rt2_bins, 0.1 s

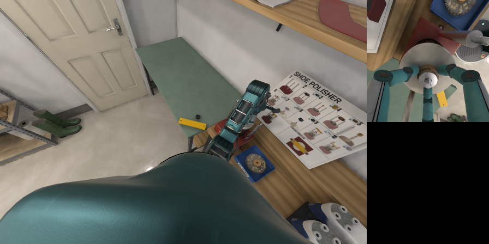R 548 -209 233, 0 0 -100, -69 72 0, 40, tips 0 -28 152, 24 14 152, -25 14 153. Camera 95 18 800, 49 14 -86, 27 -96 0

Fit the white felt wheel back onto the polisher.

0 128 128 139 128 128 129 181 128 127 128 129 129 128 127 129 128
